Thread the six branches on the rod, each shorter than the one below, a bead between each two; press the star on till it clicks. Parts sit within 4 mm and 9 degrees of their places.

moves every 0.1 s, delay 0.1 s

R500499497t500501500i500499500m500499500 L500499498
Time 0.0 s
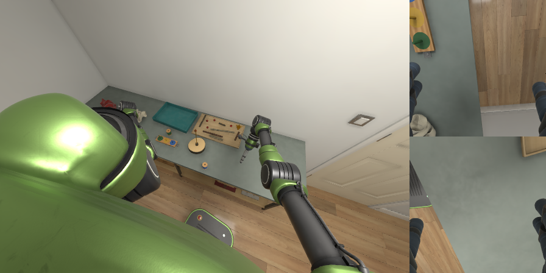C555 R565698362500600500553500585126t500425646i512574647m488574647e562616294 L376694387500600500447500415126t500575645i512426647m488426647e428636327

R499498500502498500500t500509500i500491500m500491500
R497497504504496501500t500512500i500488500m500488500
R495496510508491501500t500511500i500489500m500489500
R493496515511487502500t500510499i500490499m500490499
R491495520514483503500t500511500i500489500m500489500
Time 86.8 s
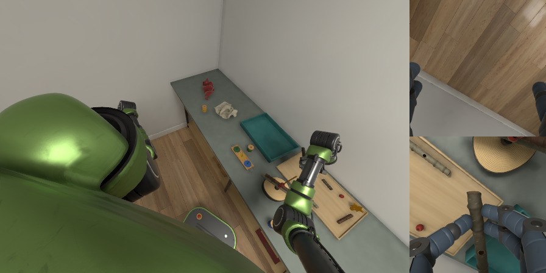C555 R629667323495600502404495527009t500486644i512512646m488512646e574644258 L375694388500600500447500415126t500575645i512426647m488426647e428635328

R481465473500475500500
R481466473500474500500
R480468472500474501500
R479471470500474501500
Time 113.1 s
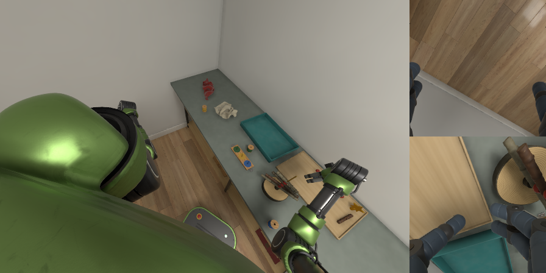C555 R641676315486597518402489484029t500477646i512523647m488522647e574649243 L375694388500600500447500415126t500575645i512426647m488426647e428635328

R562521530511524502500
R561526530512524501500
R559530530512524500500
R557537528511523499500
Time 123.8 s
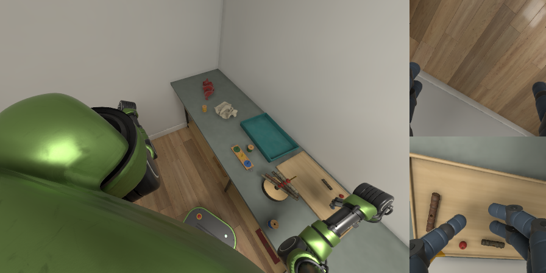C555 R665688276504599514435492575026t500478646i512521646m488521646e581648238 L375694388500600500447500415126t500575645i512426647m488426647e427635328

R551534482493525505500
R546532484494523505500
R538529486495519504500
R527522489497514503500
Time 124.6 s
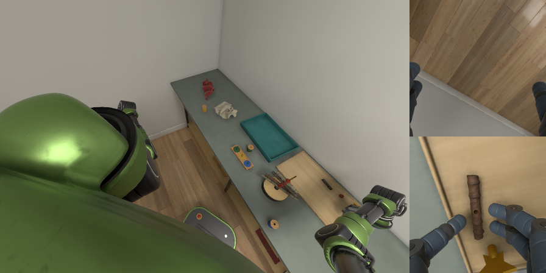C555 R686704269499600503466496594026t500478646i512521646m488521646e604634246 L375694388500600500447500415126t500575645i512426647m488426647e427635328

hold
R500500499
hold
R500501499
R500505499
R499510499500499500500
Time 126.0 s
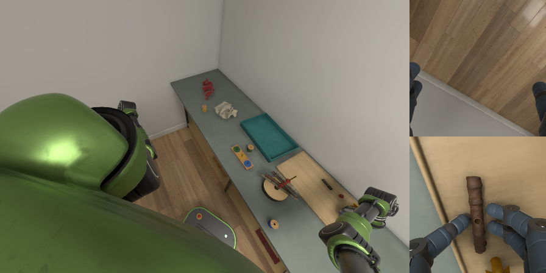C555 R686711269499600503465497594017t500483646i512517647m488517647e606632246 L375694388500600500447500415126t500575645i512426647m488426647e427635328

Rt500505500i500494500m500494500
Rt500501499i500499499m500498499
Rt500507497i500495498m500495498
Rt500513494i500491496m500491496
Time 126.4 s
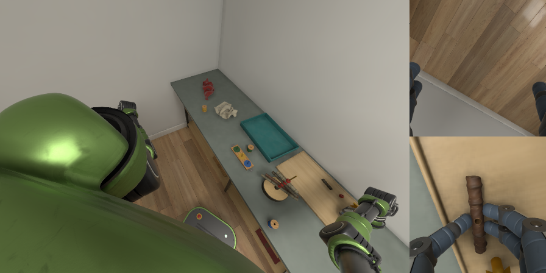C555 R686711269499600503465497594011t500485646i512514647m488513647e606632247 L375694388500600500447500415126t500575645i512426647m488426647e427635328

Rt500517493i500487495m500488495
hold
Rm500488495
hold
R499499499m500487495
R499490499
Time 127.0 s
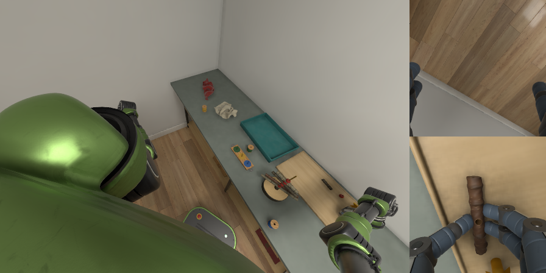C555 R686711269499600503465497594009t500487645i512513647m488513647e606632247 L375694388500600500447500415126t500575645i512426647m488426647e427635328

R498479500500499500500
R492466503500494500500
R482458507500489500500
R471458510501482500500
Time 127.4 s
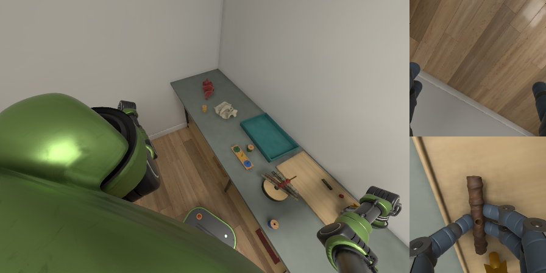C555 R685705270499600503463497593009t500487645i512513647m488513647e601636245 L375694388500600500447500415126t500575645i512426647m488426647e427635328

R464460513501478500500
R460464515501475501500
R459466516500474501500
R459468516500473501500
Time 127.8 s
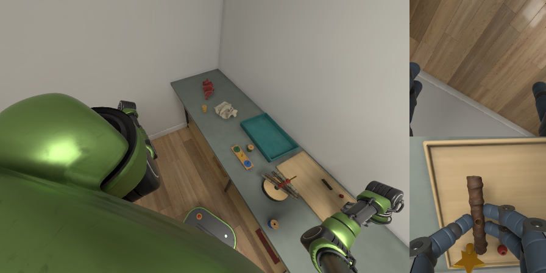C555 R675693274498600504443496582009t500487645i512513647m488513647e590643243 L375694388500600500447500415126t500575645i512426647m488426647e427635328

R459468516500473501500
R459468516500473501500
R459468516500473501500
R459468516501474501500
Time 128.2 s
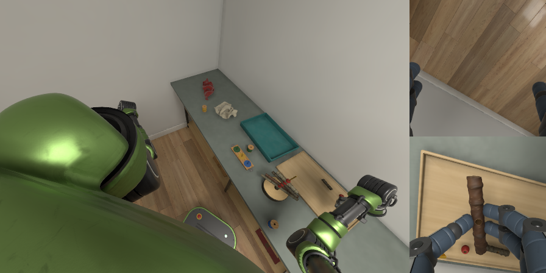C555 R661682280497600503420496560009t500487645i512513647m488513647e580648241 L375694388500600500447500415126t500575645i512426647m488426647e427635328

R459468516501474501500
R460468516501474501500
R460468516500473501500
R460468516500473501500
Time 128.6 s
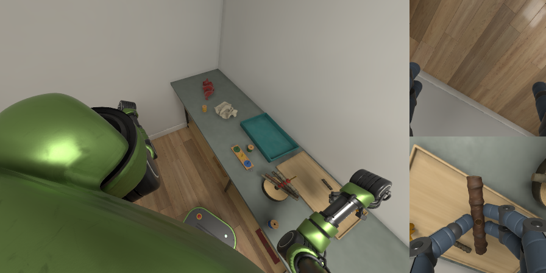C555 R648672285495600502406495535009t500487645i512513647m488513647e574650239 L375694388500600500447500415126t500575645i512426647m488426647e428635328

R459468517500473501500
R459468516500473501500
R459469516500473501500
R460469516501474501500
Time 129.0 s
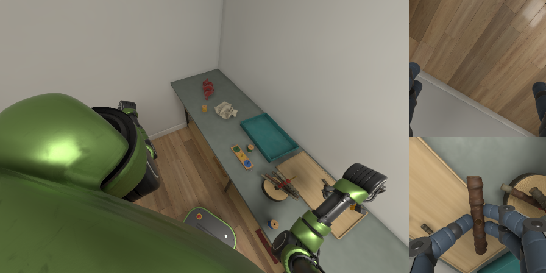C555 R635662291495600500400495507009t500487645i512513647m488513647e570651239 L375694388500600500447500415126t500575645i512426647m488426647e428635328

R460469516501474501500
R459470516500474501500
R458473517500473501500
R457477517500473501500
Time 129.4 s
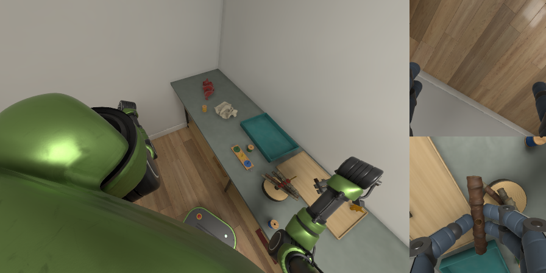C555 R623653296494600499402494479009t500487645i512513647m488513647e568651241 L375694388500600500447500415126t500575645i512426647m488426647e428635328

R456481518500473501500
R455486518500474501500
R456491518500475501500
R459495516500477501500t500514494i500487494
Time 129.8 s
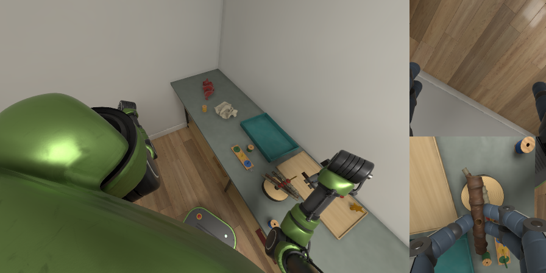C555 R611648301495600497411494456009t500487645i512513647m488513647e565651243 L375694388500600500447500415126t500575645i512426647m488426647e428635328

R465498513500481501500
R475500509500486501500
R484501506501491501500
R492500503
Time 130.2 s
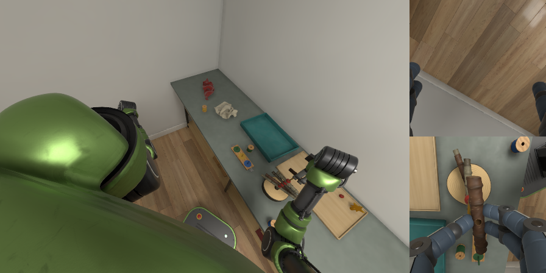C555 R600648306495600495422493438009t500487645i512513646m488513647e562652243 L376694388500600500447500415126t500575645i512426647m488426647e428635328

R496500501
hold
hold
hold
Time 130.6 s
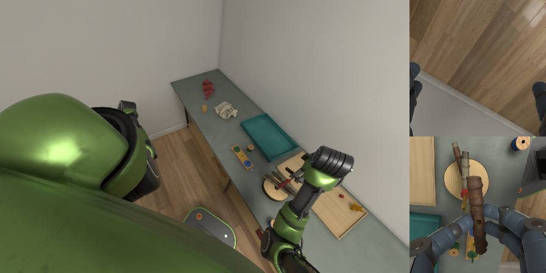C555 R599648307494600496423493437009t500487645i512513646m488513647e562652243 L376694388500600500447500415126t500575645i512426647m488426647e428635328

R506501500
R511502502
R514503503499500500500
R513504503
R509505501
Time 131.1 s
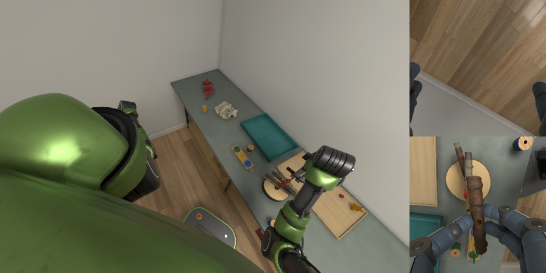C555 R602649308494600495423493437009t500487645i512513646m488513647e563651244 L376694388500600500447500415126t500575645i512426647m488426647e428635328

R505506500
R502508499
R501511498
R501517498
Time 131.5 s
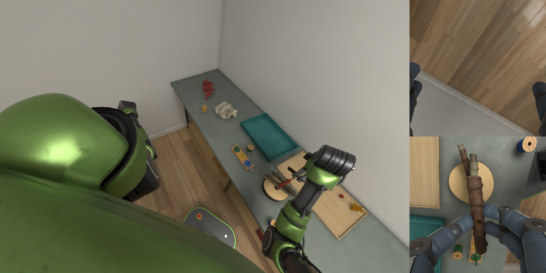C555 R603651308494600495423492437009t500487645i512513646m488513647e563652243 L376694388500600500447500415126t500575645i512426647m488426647e428635328

R501523498
R500530498
R500535499
R500534499
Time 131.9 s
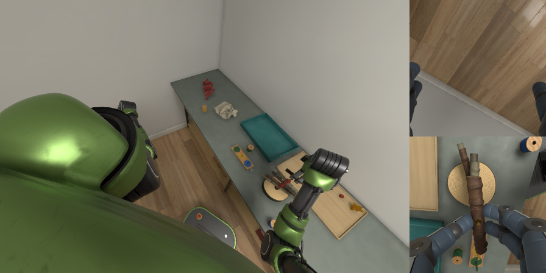C555 R603658308494600495423492437009t500487645i512513646m488513647e560653238 L376694388500600500447500415126t500575645i512426647m488426647e428635328

R500528499t500510496i500491497m500490496
R500519499t500504499i500497499m500496499
R500512498t500499500i500501500m500501500
Rt500498500i500502500m500502500
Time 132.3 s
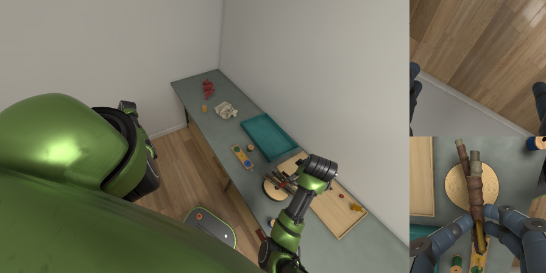C555 R603667308494600495423492437011t500486645i512514647m488514647e558654234 L376694388500600500447500415126t500575645i512426647m488426647e428635328

Rt500497500i500503500m500503500
Rt500496500i500504500m500504500
R501500499t500494500i500506500m500506500
Ri500504500
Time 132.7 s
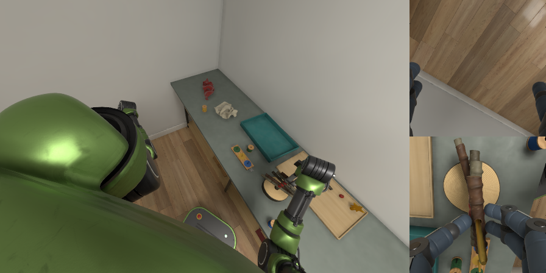C555 R603667308494600495423493437017t500483645i512517647m488517647e558654234 L376694388500600500447500415126t500575645i512426647m488426647e428635328

Ri500503500
R501499498t500498500
R506496491
R513492483
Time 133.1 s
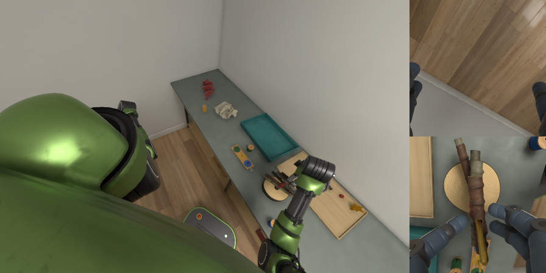C555 R604667308494600495423493437026t500478645i512521647m488521647e558654234 L376694388500600500447500415126t500575645i512426647m488426647e428635328

R521489475501500500500
R528487470502501500500
R537487467504503500500
R544490468506506499500t500498500i500502500m500502500
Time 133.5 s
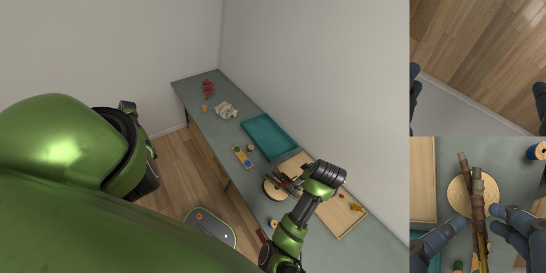C555 R610664301494600496423493437026t500478645i512521647m488521647e559654232 L376694388500600500447500415126t500575645i512426647m488426647e428635328

R552496474509510498500
R558503481512514498500
R562510489515517498500
R564515495516519498500
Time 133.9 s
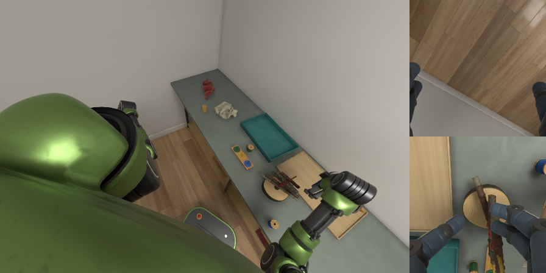C555 R626663294496600506416500445030t500476645i512523647m488523647e562654230 L376694388500600500447500415126t500575645i512426647m488426647e428635328

R567519499516520499500
R569521501516521500500
R571524501515522502500
R571526502514522503500
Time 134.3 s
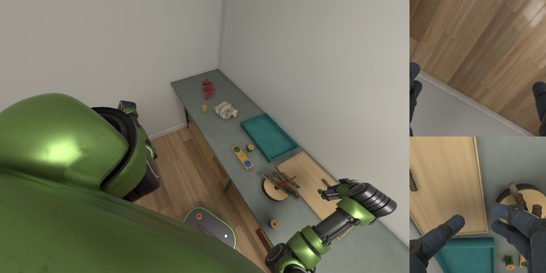C555 R646669295499597523407507465030t500476645i512523647m488523647e568653231 L375694388500600500447500415126t500575645i512426647m488426647e428635328

R571528502513522504500
R570530502512522505500
R568534502511522506500
R566539502510521507500
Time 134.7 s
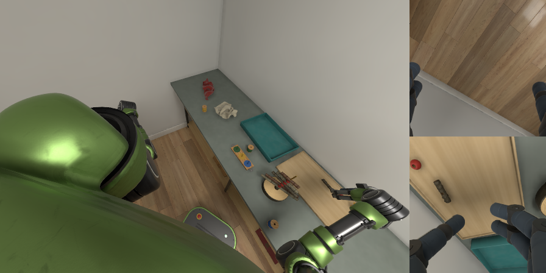C555 R670679296501593538401505491030t500476645i512523647m488523647e578650234 L375694388500600500447500415126t500575645i512426647m488426647e427635328

R563544503508520508500
R559547503506519509500
R553548503504518510500
R545546502502515510500
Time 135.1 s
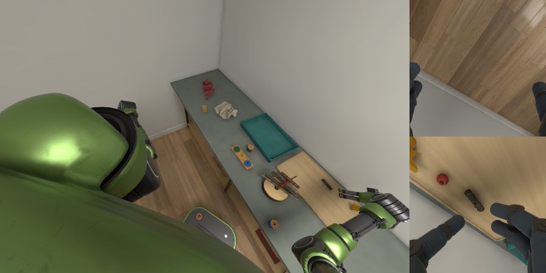C555 R689693297500590545401495511030t500476645i512523647m488523647e592643238 L375694388500600500447500415126t500575645i512426647m488426647e427635328

R534537501501512509500
R522526501501508506500
R512515500
R505507500500502501500
